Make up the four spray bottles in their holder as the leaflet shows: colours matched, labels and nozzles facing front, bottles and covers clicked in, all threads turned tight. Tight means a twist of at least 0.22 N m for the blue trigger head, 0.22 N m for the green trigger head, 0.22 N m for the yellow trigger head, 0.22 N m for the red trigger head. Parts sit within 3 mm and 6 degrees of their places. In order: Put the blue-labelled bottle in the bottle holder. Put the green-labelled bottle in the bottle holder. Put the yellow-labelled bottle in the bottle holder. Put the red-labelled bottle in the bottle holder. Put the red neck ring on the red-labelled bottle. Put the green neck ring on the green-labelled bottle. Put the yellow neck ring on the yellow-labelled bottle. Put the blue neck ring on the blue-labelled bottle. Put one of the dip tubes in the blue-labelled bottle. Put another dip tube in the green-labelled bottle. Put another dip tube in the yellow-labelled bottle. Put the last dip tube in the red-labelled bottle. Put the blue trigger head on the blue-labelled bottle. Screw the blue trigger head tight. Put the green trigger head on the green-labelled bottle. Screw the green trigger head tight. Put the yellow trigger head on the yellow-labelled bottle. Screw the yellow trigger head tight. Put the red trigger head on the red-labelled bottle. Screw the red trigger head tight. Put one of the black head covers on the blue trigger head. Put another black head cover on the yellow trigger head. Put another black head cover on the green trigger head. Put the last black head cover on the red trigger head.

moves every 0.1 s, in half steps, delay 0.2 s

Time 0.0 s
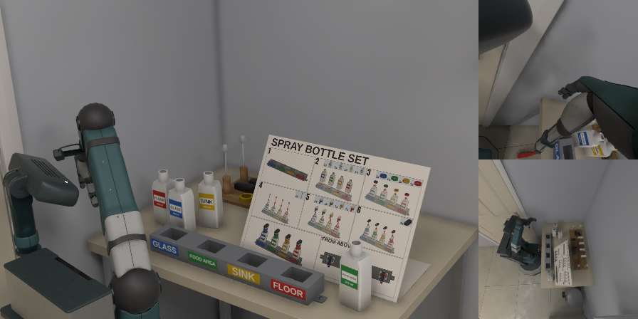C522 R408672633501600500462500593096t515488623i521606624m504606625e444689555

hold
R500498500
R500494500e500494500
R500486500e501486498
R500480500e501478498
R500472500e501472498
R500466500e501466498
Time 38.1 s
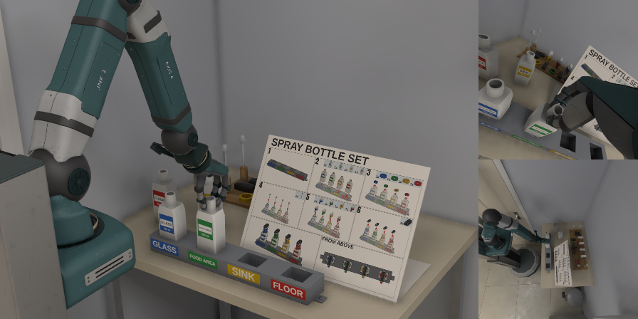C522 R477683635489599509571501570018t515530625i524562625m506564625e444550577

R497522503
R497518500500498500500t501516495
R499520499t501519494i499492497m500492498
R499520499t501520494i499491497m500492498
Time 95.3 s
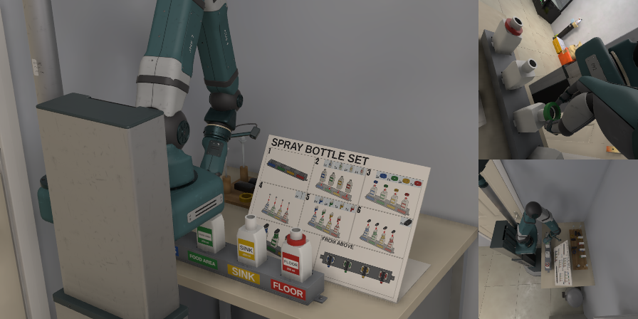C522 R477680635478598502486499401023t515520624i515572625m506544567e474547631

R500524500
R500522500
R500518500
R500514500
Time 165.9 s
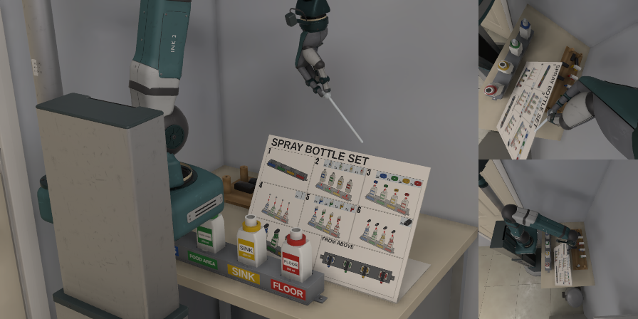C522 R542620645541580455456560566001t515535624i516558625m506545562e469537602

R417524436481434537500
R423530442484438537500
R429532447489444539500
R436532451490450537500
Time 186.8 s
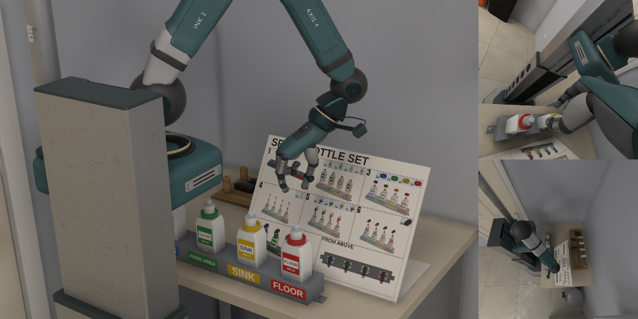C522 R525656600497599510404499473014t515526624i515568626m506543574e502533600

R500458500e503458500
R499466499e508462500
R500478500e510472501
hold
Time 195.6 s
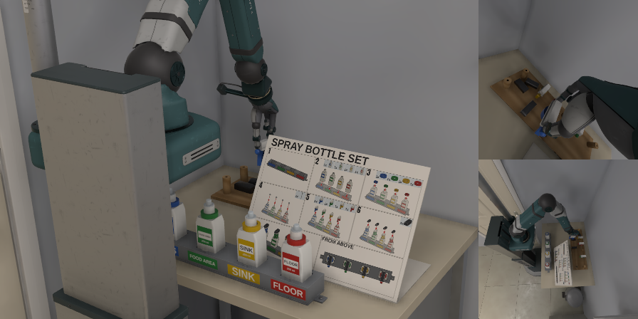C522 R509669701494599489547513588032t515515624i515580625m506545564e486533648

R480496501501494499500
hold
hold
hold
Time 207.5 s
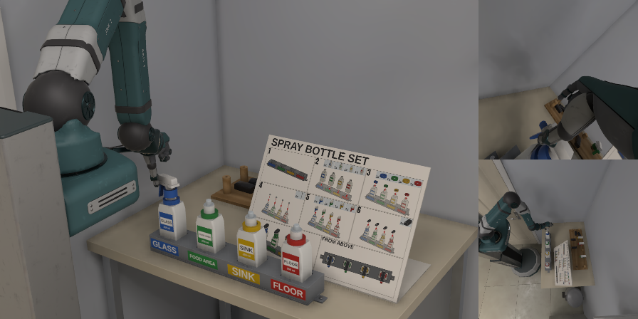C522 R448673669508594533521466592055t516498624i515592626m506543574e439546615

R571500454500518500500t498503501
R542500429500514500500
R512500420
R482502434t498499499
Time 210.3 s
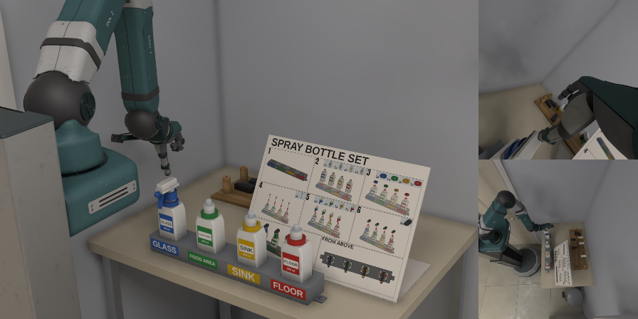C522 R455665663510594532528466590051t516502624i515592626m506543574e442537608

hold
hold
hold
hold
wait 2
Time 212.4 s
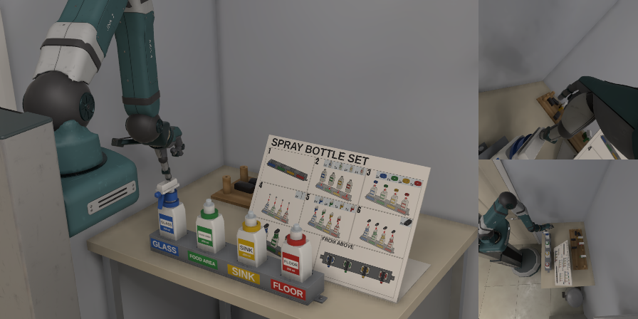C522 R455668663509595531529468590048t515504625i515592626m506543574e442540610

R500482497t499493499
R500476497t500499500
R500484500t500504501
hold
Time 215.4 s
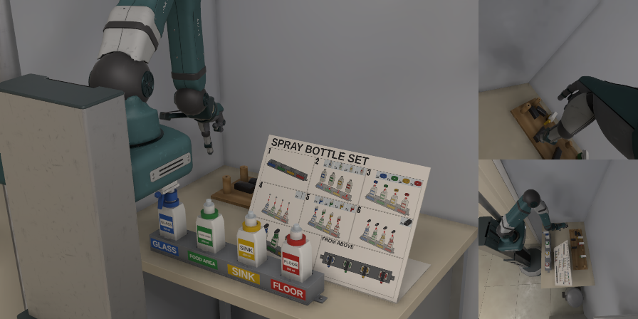C522 R481664694510595528531470590050t515502625i515590626m506543574e465536637

R624542521463516510500t501505500i501494500m500500498
R625546516466514509500t501500500i500499500m500501500
R628548511471512508500t500505500i500495500m500500499
R627546505479512505500t500499500i500503500m500500501
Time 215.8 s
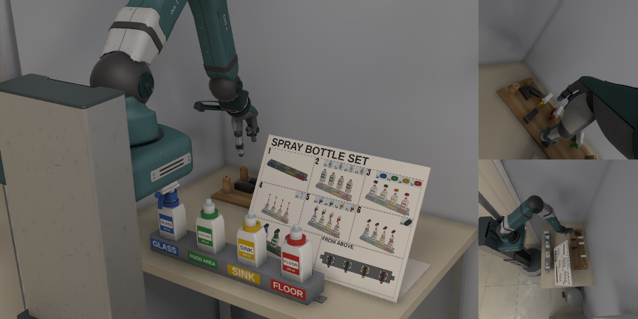C522 R504672698506600504542494591045t515505625i515587626m506543574e475540636

R626544498487512502500i500503500
R624542494494510497500m500500501
R621538491500510494500
R613534491504508490500
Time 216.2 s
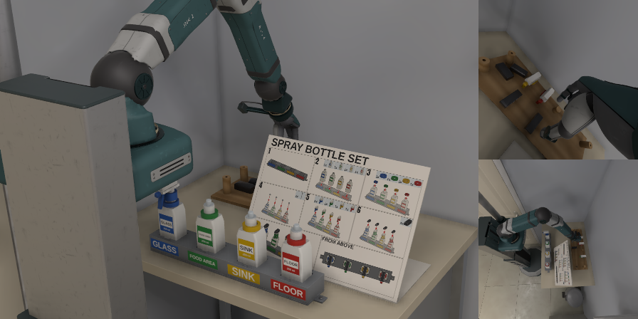C522 R529681699500599487550512586044t515506625i515587626m506544574e489554638

R600530493508508488500
R586526493508506488500
R572524494507506490500
R558520497505504491500
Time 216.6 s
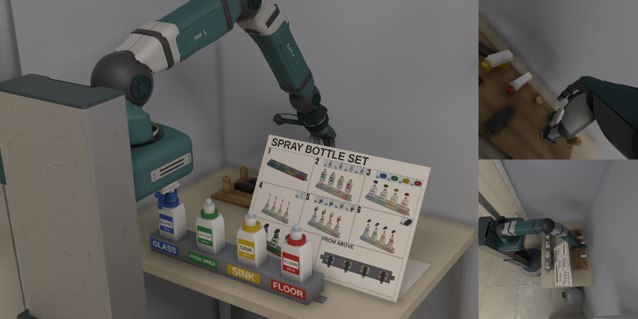C522 R553689697504599488556508583046t515505625i515588626m506544574e499567636

R547518497505502491500
R530516498
R518514498503502497500
hold
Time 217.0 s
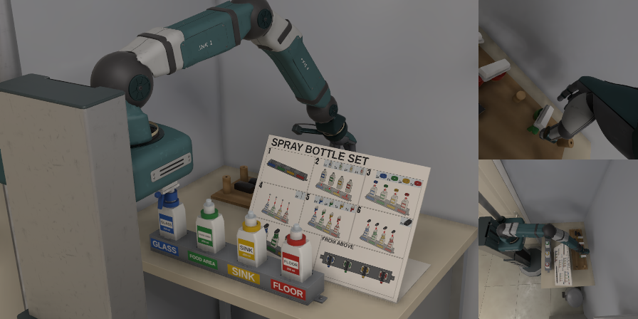C522 R566693696509599491559502581046t515505625i515588626m506544574e504575634

R501502499501500499500
hold
hold
hold
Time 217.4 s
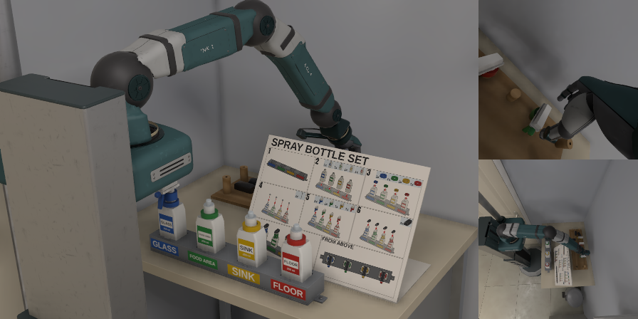C522 R568695696511599492559500581046t515505625i515588626m506544574e505578633

R500514500
R500526500
R499532501
R500528503
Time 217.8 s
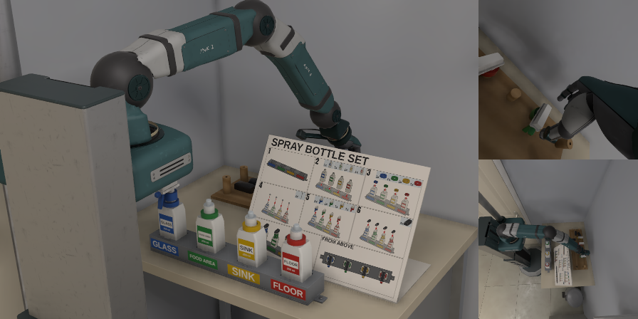C522 R568696696511599492559500581046t515505625i515588626m506544574e505579634

R500524500
R500518500
R500514500
R500508500
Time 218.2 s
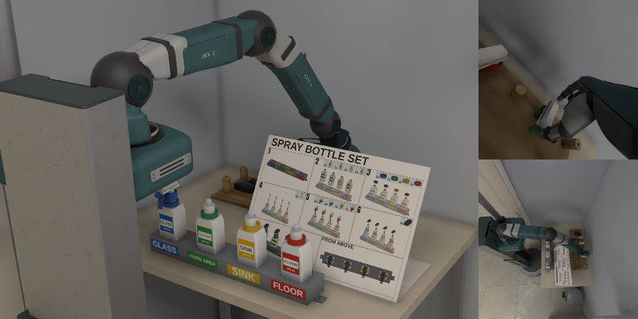C522 R568702696511599492559500581046t515505625i515588626m506544574e506584634

R500504500
hold
hold
Rt500503500i500496500
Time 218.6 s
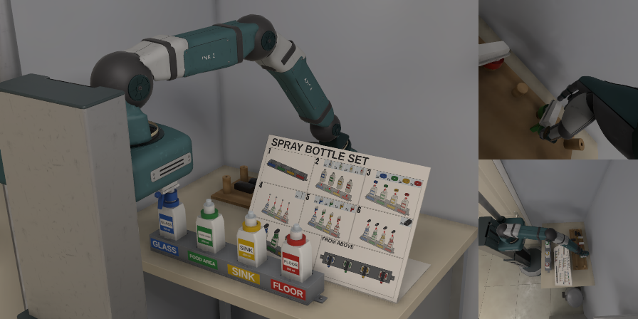C522 R568704696511599492559500581046t515505625i515588626m506544574e506586634

hold
Ri500496500
Rt500503500i500496500
Ri500496500
Rt500503500i500496500
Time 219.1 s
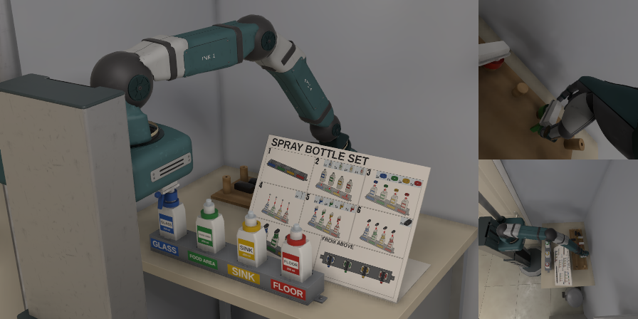C522 R568704696511599492559500581041t515508625i515584626m506544574e506586634

Ri500495500
Rt500503500i500495500
Rt500503500i500495500
Rt500500499i500498500
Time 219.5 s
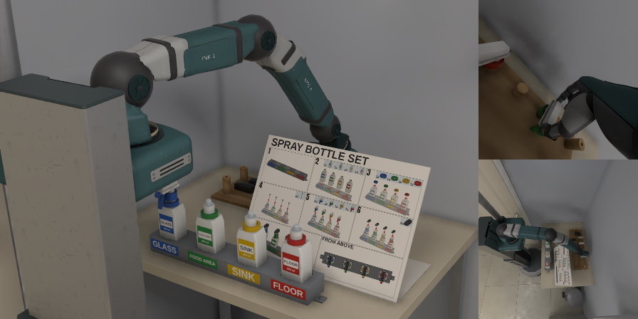C522 R568704696511599492559500581036t515510625i515579626m506544574e506586634

Rt500504499i500495499m500500499
Rt501509499i501491498m500500497
Rt500510500i501490499
Rt500512500i501488499m500500497
Rm500500497
Rm500500497
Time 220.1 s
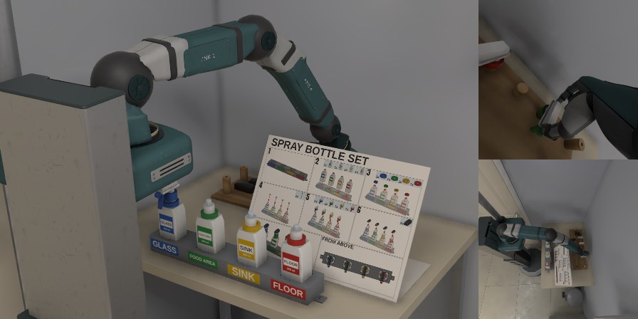C522 R568704696511599492559500581034t515512624i515577625m506544571e506586634

Rt501511499m500500497
R500496500
R500478500m500500497
R499458499
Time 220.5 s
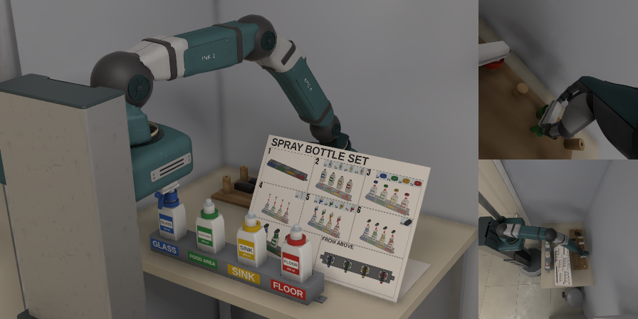C522 R568704696511599492559500581033t515512625i515577626m506544568e506586634

R496440499499498499500
R490426499499496499500t500511499m500500497
R476406496500494497500
R460390493500492497500
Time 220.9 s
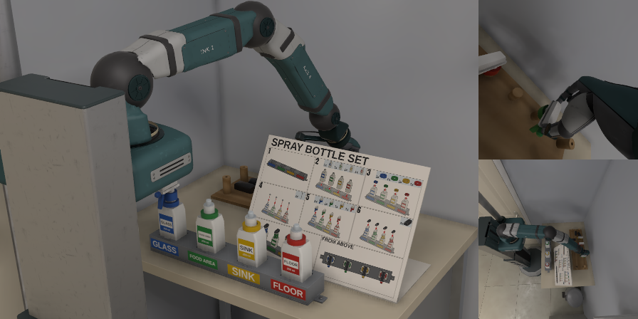C522 R568697696511599492559500581033t515512625i515577626m506544566e505579634

R445380489500490497500m500501499
R436378486498490496500
R430382484497488497500
R426386479497488497500
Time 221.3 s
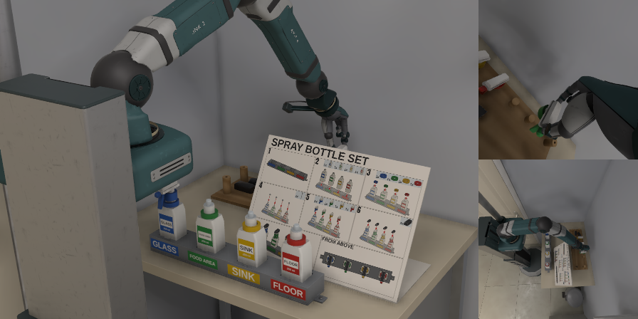C522 R558671695515599493553498585034t515512625i515577626m506544563e499557631

R420392474497486497500
R413398470497486497500
R407412464497484497500
R404428462496484496500
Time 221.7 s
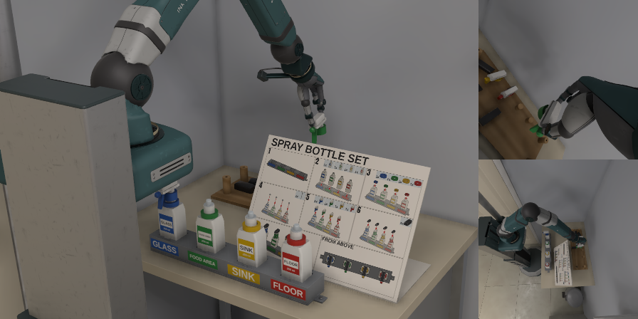C522 R543648690519598494545497589034t515512625i515577626m506545563e486534623

R413450461496484496500
R425472465497486497500
R446490476496490499500
R464500485497494500500
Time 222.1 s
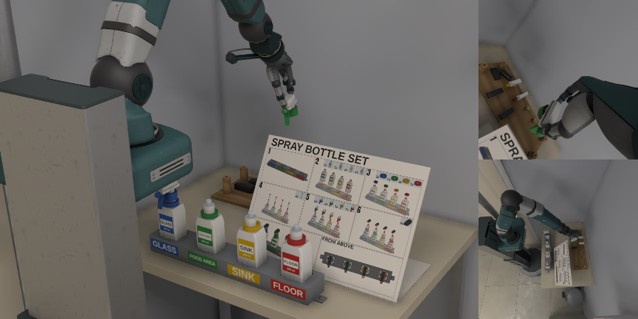C522 R524634682524597495534497594034t515512625i515577626m506545563e471519611

R483502495
hold
R499500499499500501500
hold
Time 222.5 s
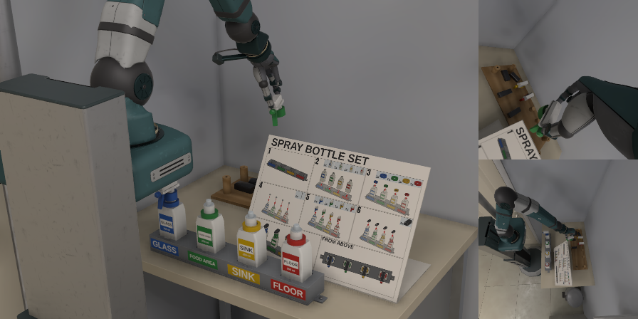C522 R518634680524597495531498595034t515512625i515577626m506545563e467516607

R500500500
B499500500
B492500500
B479500500
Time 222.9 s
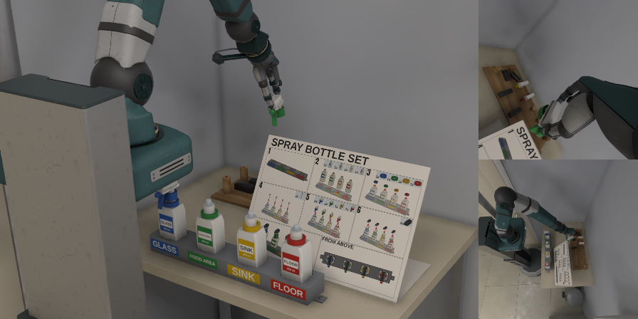C522 R518634679524597494531498595034t515512625i515577626m506545563e467516607

B464500500
B452500500
B444500500
B440500501
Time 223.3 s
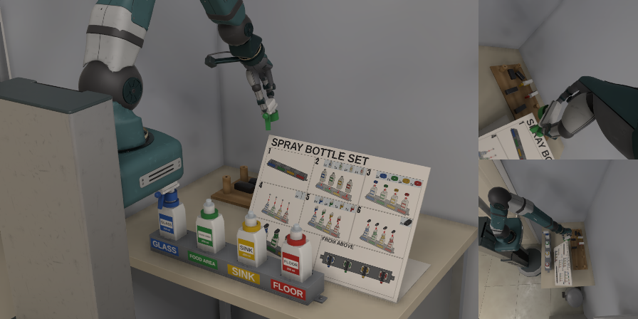C522 R512634671524597494531499595034t515512625i515577626m506545563e462516601

B442500501
B448500500
B458500500
B471500500
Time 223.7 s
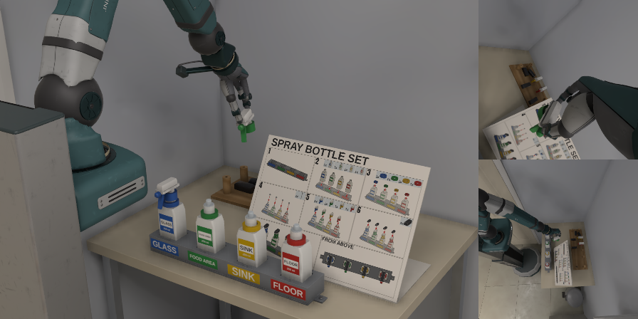C522 R497634651524597494531498595034t515512625i515577626m506545563e448516581

B487500500
hold
hold
hold
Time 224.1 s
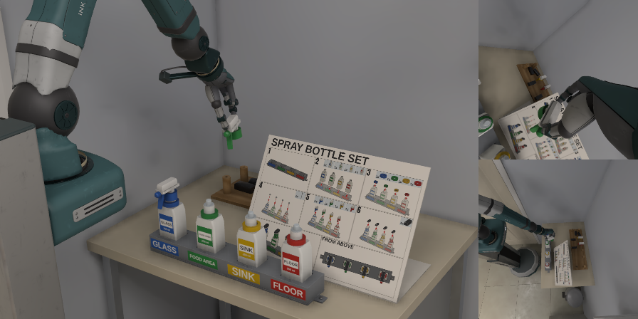C522 R491634642524597494531498595034t515512625i515577626m506545563e440516571

hold
R486510492500498500500
R476526488
R466548484497494500500
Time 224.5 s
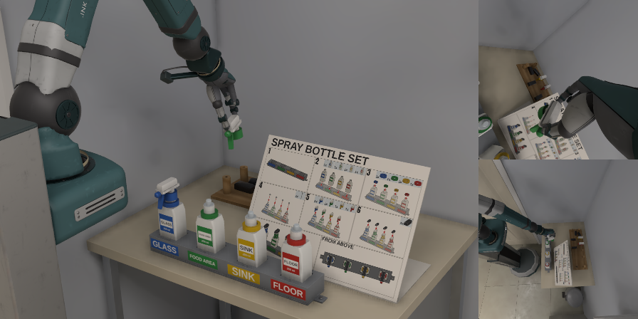C522 R491634643524597494530498595034t515512625i515577626m506545563e441516571

R458564480496492502500
R458570480494490500500
R461568483496490499500
R466560481499490499500
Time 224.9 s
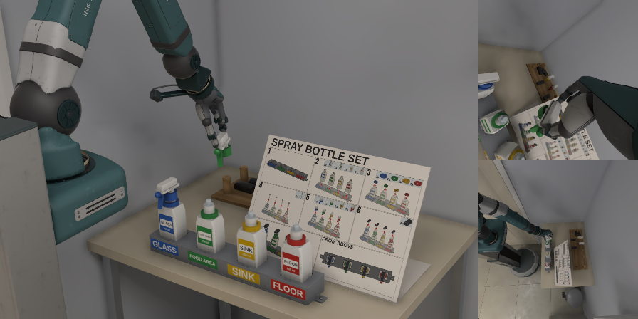C522 R484645639524597493526501597034t515512625i515577626m506545563e441517574

R468552481500492497500
R474544484503494497500
R478538488503494497500
R484530491
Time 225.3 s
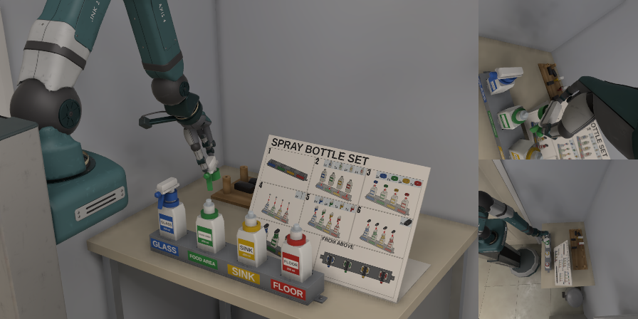C522 R477657635526596493520501598034t515512625i515577626m506545563e444522582

R488526492
R493518496
R497512500
R500506500
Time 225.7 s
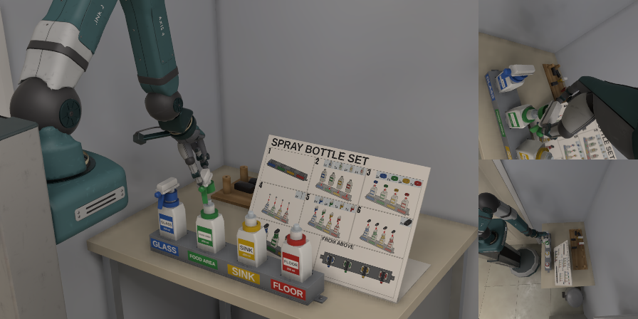C522 R474664634527596495518500598034t515512625i515577626m506545563e446526587

hold
hold
hold
hold
hold
